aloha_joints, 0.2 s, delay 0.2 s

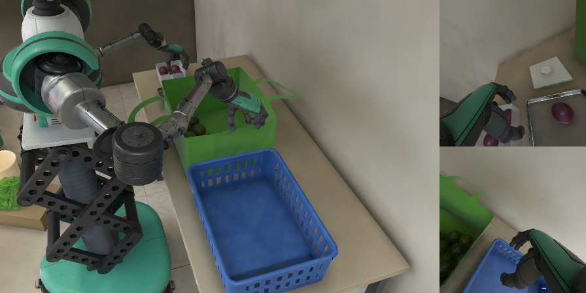R joints 79 68 -80 122 51 -69 61, 487 -221 272, -1 -1 -100, 100 -1 -1, 58, tips 15 10 125, 24 83 125, 6 83 126, -10 41 66, -21 39 60. L joints -9 26 22 106 27 -62 11, 430 445 96, 5 -7 -100, -94 -35 -2, 57, tips 15 -11 124, 24 -82 126, 6 -83 125, -10 -40 66, -22 -39 59. Torso joints 288. Base. Camera 146 -1065 990, 22 72 -66, 95 -30 0
[-0.156, 0.447, 0.378, 1.858, 0.475, -1.086, 0.186, 0.59, 0.015, -0.011, 0.124, 0.024, -0.082, 0.126, 0.006, -0.083, 0.125, -0.010, -0.040, 0.066, -0.022, -0.039, 0.059, 1.376, 1.186, -1.396, 2.134, 0.890, -1.210, 1.056, 0.60, 0.015, 0.010, 0.125, 0.024, 0.083, 0.125, 0.006, 0.083, 0.126, -0.010, 0.041, 0.066, -0.021, 0.039, 0.060, 0.288, 0.000, 0.000, 0.000]

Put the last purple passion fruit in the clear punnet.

[-0.146, 0.384, 0.246, 1.939, 0.436, -1.126, 0.222, 0.59, 0.015, -0.010, 0.124, 0.024, -0.082, 0.126, 0.006, -0.082, 0.125, -0.010, -0.040, 0.065, -0.021, -0.039, 0.059, 1.376, 1.187, -1.396, 2.134, 0.890, -1.209, 1.056, 0.60, 0.015, 0.010, 0.125, 0.024, 0.082, 0.125, 0.006, 0.084, 0.126, -0.010, 0.041, 0.066, -0.021, 0.039, 0.060, 0.288, 0.000, 0.000, 0.000]
